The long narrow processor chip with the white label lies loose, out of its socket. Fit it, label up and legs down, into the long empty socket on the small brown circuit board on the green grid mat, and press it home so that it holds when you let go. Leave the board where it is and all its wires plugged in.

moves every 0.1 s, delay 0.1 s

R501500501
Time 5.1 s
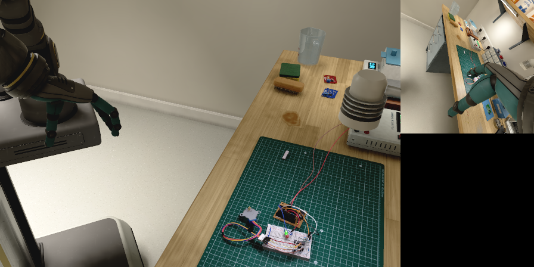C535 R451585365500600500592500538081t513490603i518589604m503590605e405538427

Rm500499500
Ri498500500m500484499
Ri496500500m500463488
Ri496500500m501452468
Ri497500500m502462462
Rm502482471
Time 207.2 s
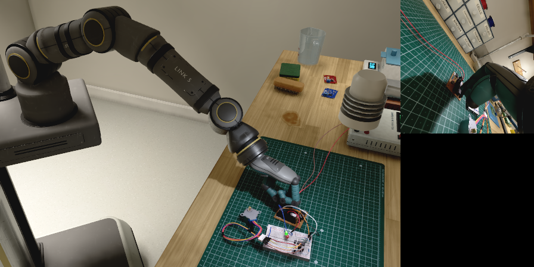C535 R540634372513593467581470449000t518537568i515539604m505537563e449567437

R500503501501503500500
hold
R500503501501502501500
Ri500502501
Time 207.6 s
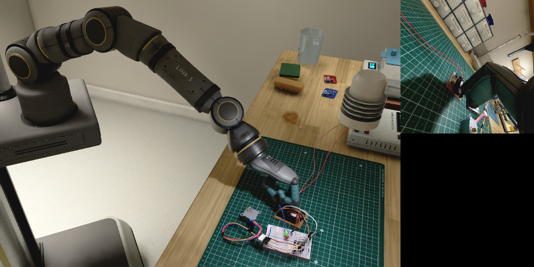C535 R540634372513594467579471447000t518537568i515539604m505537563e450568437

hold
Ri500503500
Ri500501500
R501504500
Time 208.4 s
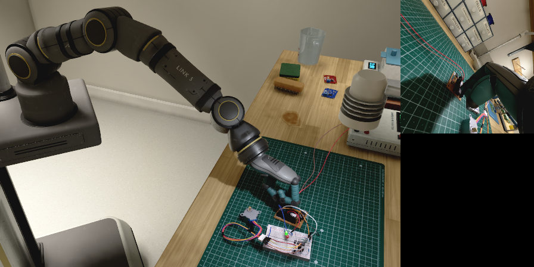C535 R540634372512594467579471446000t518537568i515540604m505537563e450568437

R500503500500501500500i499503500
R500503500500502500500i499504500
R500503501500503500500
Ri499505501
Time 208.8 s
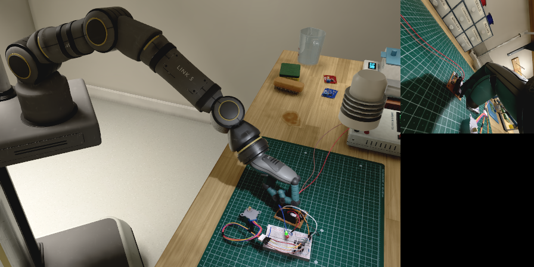C535 R539634372512594467578471445000t518537568i514540604m505537563e450568438

R501503500500502501500i499505501
Ri499505501
Ri499505501
Ri499506501
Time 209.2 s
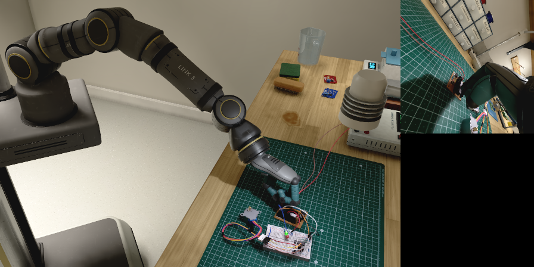C535 R540634372511594466577471444000t518537568i514541605m505537563e450568438

Ri499506501
Ri499506501
hold
R500503500
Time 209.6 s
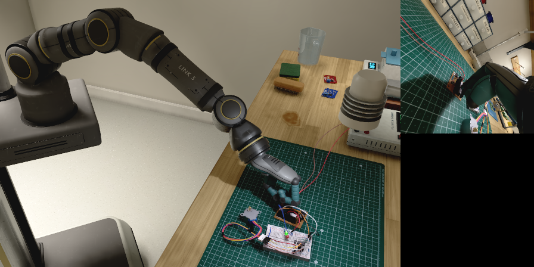C535 R540634372511594466577471444000t518537568i514543605m505537563e450568438

hold
hold
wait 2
R501503500
hold
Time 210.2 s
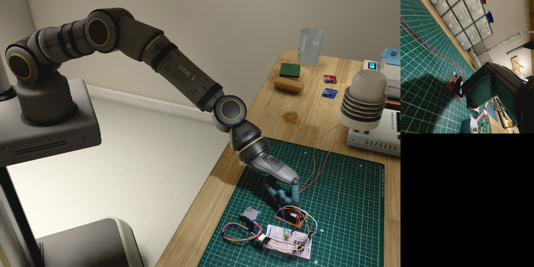C535 R540635372511594466577471444000t518537568i514543605m505537563e450568438

hold
R501503500
hold
hold
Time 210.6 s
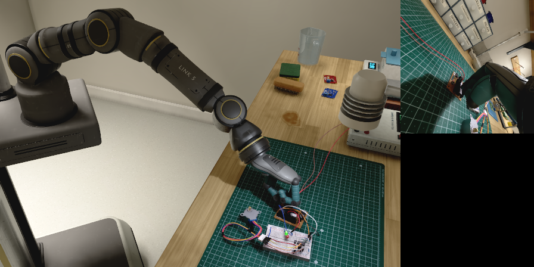C535 R540635372511594466577471444000t518537568i514543605m505537563e450569438

hold
R500503500
hold
R499503500
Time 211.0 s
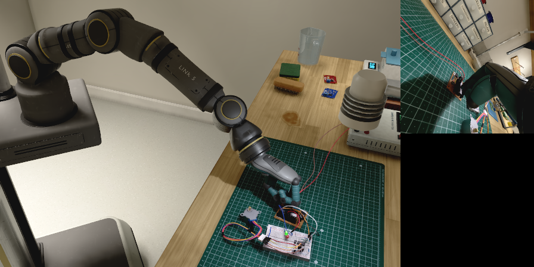C535 R540635372511594466577471444000t518537568i514543605m505537563e450569438

R499503501
hold
R499503501i499504500
hold
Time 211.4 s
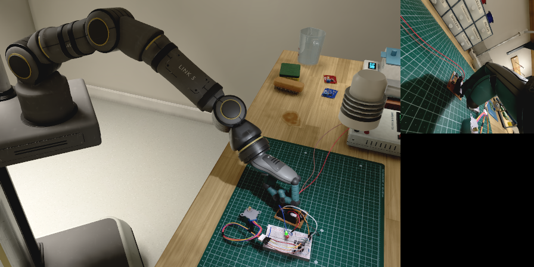C535 R539635372511594466577471444000t518537568i514544606m505537563e450568439

R499503500
Ri500502500
hold
hold
R500500500i500501500
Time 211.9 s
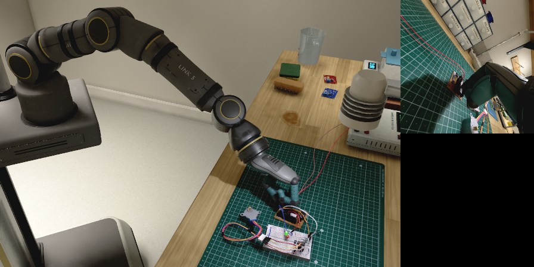C535 R539635372511594466577471444000t518537568i514544606m505537563e450568439

R500497500
R501494500
R500492500
R500492501500498500500i500500499
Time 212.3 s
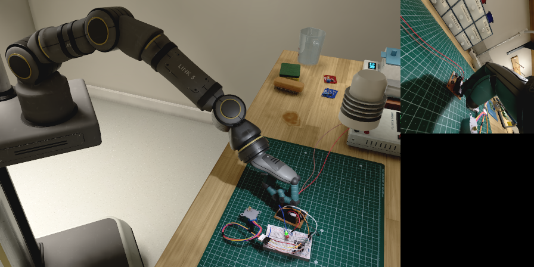C535 R539634372510594467577471444000t518537568i514542605m505537563e450567438

R498495502500495500500i500499500
R497498502500493500500i500501500
R497499502500493500500i500501500
R499500501500495499500
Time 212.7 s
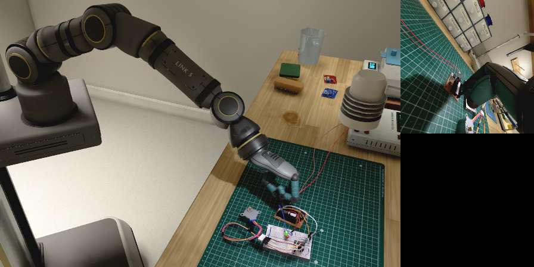C535 R539632373512594467580471448000t518537568i515540604m505537563e448565437

R500501499500497500500
R502502498i500501500
R503503498i500501500
R503503498i500501500
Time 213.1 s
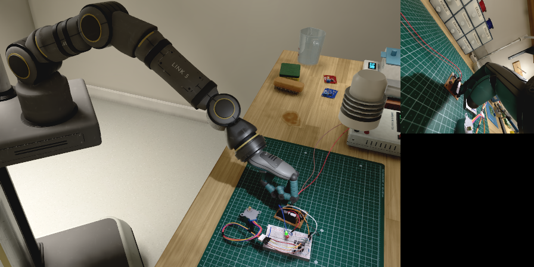C535 R539633372513594467582471451000t518537568i515538604m505537563e448565436

R502503499i500501500
Ri499502501
hold
Ri500501501
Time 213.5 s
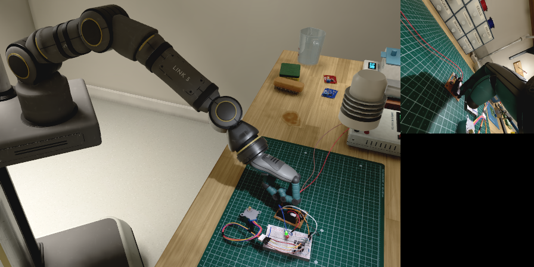C535 R540634372513594468582471450000t518537568i515538604m505537563e448566435

Ri500501500
Ri500501500
hold
Ri500499500
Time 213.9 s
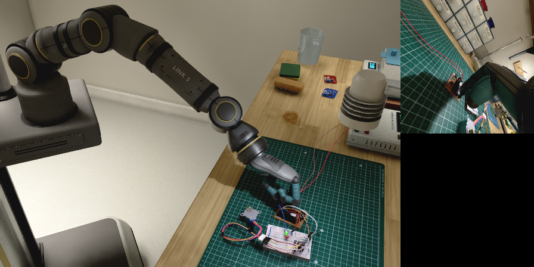C535 R540634372513594468582471451000t518537568i515540604m505537563e448566435

hold
Ri500499500
Ri500501500
hold
hold
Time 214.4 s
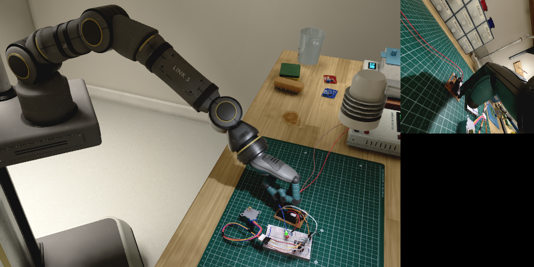C535 R540634372513594468582471451000t518537568i515538604m505537563e448566435

hold
R499500501i500501500
R499501501
Ri500501500
R500502500i499502501
hold
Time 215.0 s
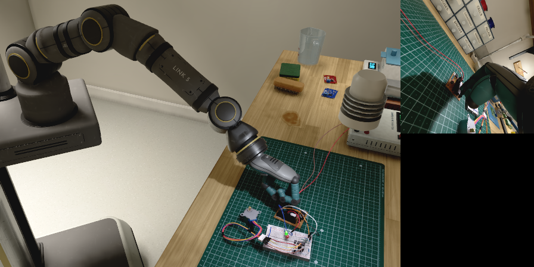C535 R539634372513594468582471450000t518537568i515538604m505537563e448566436

R500502500i500501501
R500502500i500501501
Ri500502501
hold
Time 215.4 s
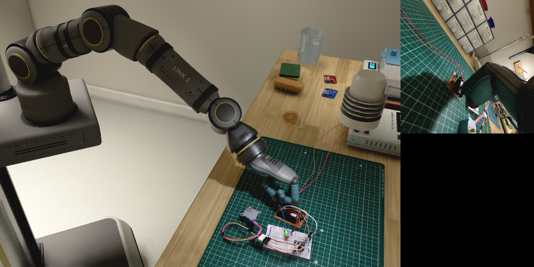C535 R539634372514594467582471451000t518537568i515539604m505537563e448567436

hold
hold
Ri499502501
hold
hold
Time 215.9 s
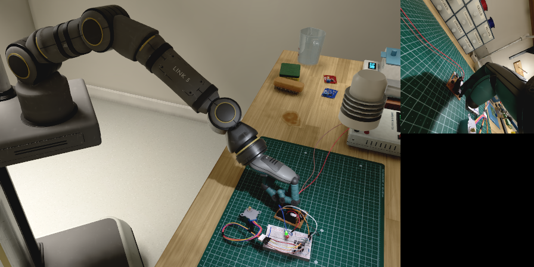C535 R539634372514594467582471451000t518537568i514540605m505537563e449567436

hold
R501503500
hold
hold
R500504501i499503501
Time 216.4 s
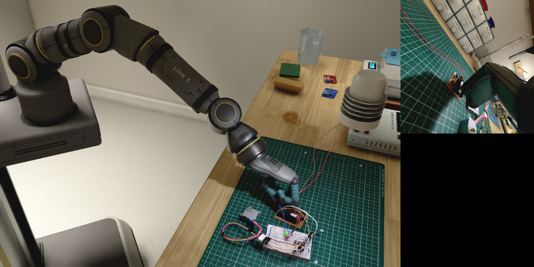C535 R539634372514594467582471451000t518537568i515539604m505537563e449567436

hold
hold
hold
R501504500
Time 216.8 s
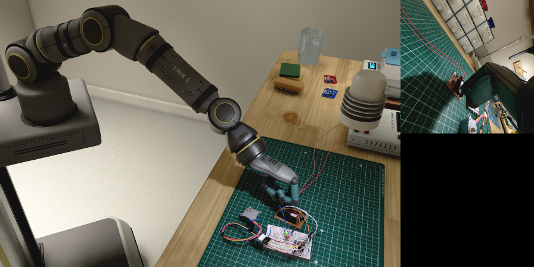C535 R539634372514593467582471451000t518537568i514541605m505537563e449567436

hold
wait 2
R501502500
R501500500
R501498500
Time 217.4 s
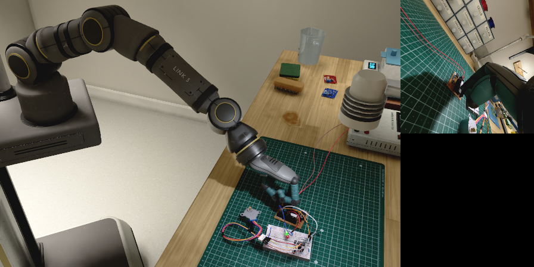C535 R539634372514594467582471451000t518537568i514541605m505537563e449567436

R501496500i500501500
R500495500
R500495499i500499500
Ri500499500
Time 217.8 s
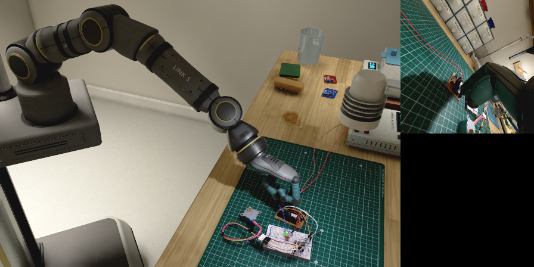C535 R539633372513594467582471451000t518537568i514541605m505537563e448566435

R501500499
hold
R500502500
hold
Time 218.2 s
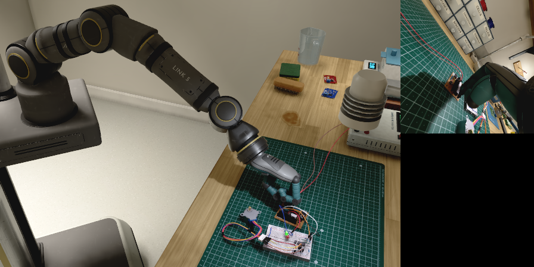C535 R540633372513594468582471450000t518537568i514540605m505537563e448566435

hold
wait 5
R501500500
hold
R501501500
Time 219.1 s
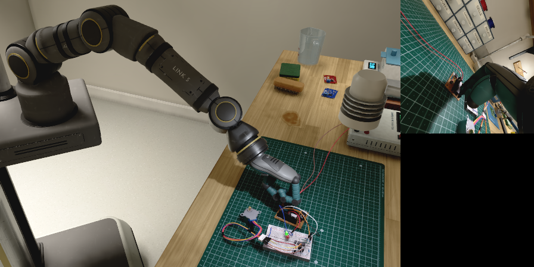C535 R540634372513594468582471450000t518537568i514540605m505537563e448567435

R501501500
R501502500
hold
R500502500
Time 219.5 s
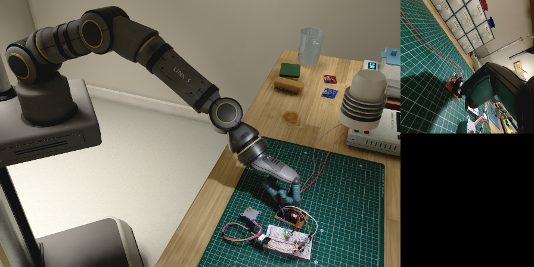C535 R540634372513594468582471450000t518537568i514540605m505537563e448567435

R500502501
R500503501
R500504501
R500504500
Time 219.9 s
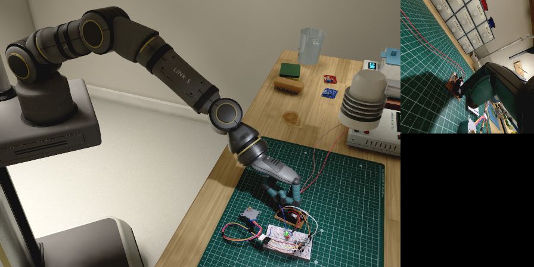C535 R540634372514594467582471451000t518537568i514541605m505537563e449567435

hold
hold
hold
hold
R500505500i500499500
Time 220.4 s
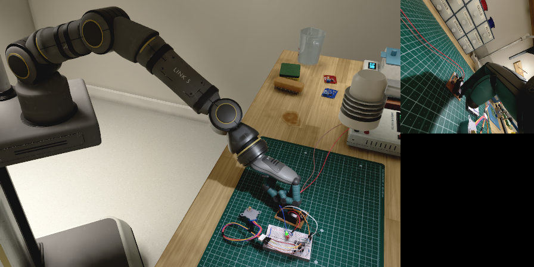C535 R540634372514593467582471451000t518537568i514541605m505537563e449567435

hold
R500506500
R500507500
hold
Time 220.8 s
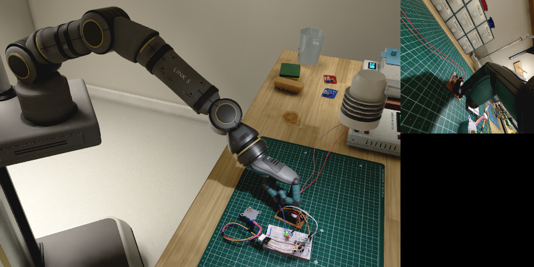C535 R540634372514593467582470451000t518537568i514541605m505537563e449568435

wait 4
Ri500498499
hold
R500508500
Ri500499500
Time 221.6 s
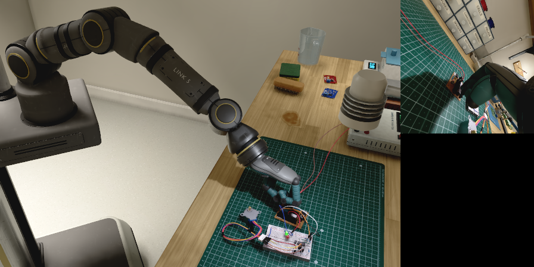C535 R540634372514593467582470451000t518537568i514541605m505537563e449568436

Ri500500501
Ri500499500
Ri500498499
hold
hold
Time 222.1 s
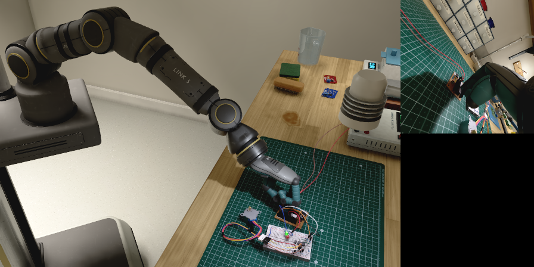C535 R540634372514593467582470451000t518537568i514541605m505537563e449568436

Ri501497499
R500509501
Ri501496499
hold
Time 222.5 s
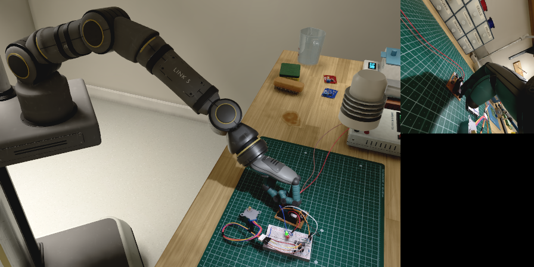C535 R540634372514593467582470451000t518537568i515541605m505537563e449568436

hold
R500508501i500497499
hold
hold
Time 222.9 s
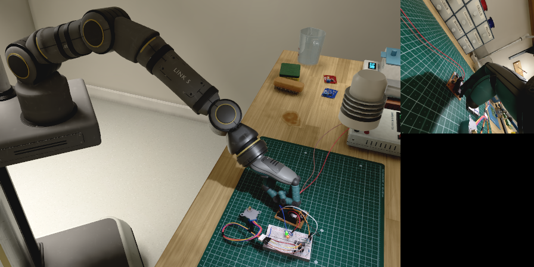C535 R540635372514593467582470451000t518537568i514540605m505537563e449568436

hold
hold
hold
hold
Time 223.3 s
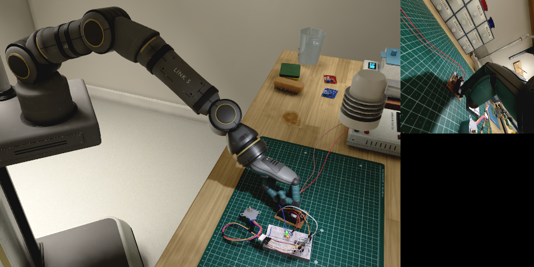C535 R540635372514593467582470451000t518537568i514540605m505537563e449568436

hold
hold
hold
hold
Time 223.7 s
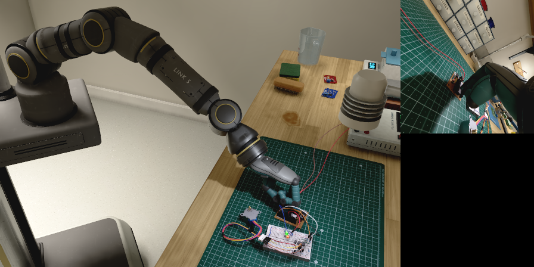C535 R540635372514593467582470451000t518537568i514540605m505537563e449568436

hold
hold
hold
hold
